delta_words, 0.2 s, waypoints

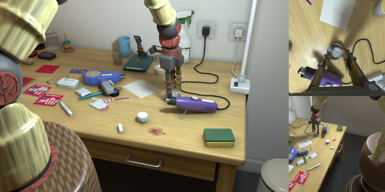R 101 599 1049, 8 99 13, 52 -16 84, 41. Camera 655, -1 51 86, 100 3 0

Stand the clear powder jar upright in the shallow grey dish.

R down 8 tipaway 0 close 3
